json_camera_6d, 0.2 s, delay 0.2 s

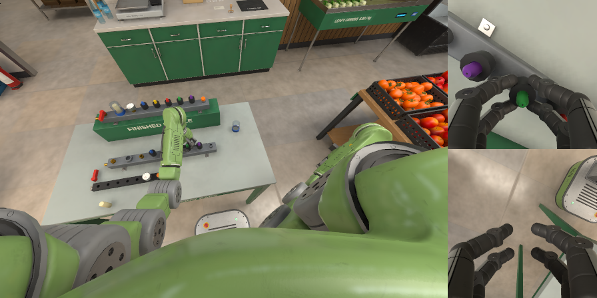R 479 80 707, 0 47 88, -81 51 -27, 22, tips 18 -19 146, 18 19 147, -18 19 146, -18 -19 146. L -204 -13 840, 0 48 88, -73 60 -33, 12, tips 19 14 146, 18 -14 145, -18 -13 145, -18 13 145. Base. Head -10 62. Camera 1632, 0 -47 -88
{"right": {"position": [0.479, 0.080, 0.707], "rotation": [0.580, 0.717, -0.388, -0.815, 0.512, -0.272], "gripper": 0.022, "thumb": [0.018, -0.019, 0.146], "index": [0.018, 0.019, 0.147], "middle": [-0.018, 0.019, 0.146], "ring": [-0.018, -0.019, 0.146]}, "left": {"position": [-0.204, -0.013, 0.840], "rotation": [0.685, 0.641, -0.347, -0.729, 0.602, -0.325], "gripper": 0.012, "thumb": [0.019, 0.014, 0.146], "index": [0.018, -0.014, 0.145], "middle": [-0.018, -0.013, 0.145], "ring": [-0.018, 0.013, 0.145]}, "base": [0.000, 0.000, 0.000], "head": [-0.179, 1.079]}

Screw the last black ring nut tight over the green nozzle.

{"right": {"position": [0.479, 0.080, 0.706], "rotation": [0.580, 0.717, -0.388, -0.815, 0.512, -0.272], "gripper": 0.022, "thumb": [0.018, -0.019, 0.146], "index": [0.018, 0.019, 0.147], "middle": [-0.018, 0.020, 0.147], "ring": [-0.018, -0.019, 0.147]}, "left": {"position": [-0.204, -0.014, 0.839], "rotation": [-0.163, 0.869, -0.467, -0.987, -0.142, 0.079], "gripper": 0.000, "thumb": [0.018, 0.001, 0.140], "index": [0.018, 0.004, 0.138], "middle": [-0.018, 0.005, 0.137], "ring": [-0.018, -0.004, 0.138]}, "base": [0.000, 0.000, 0.000], "head": [-0.181, 1.078]}
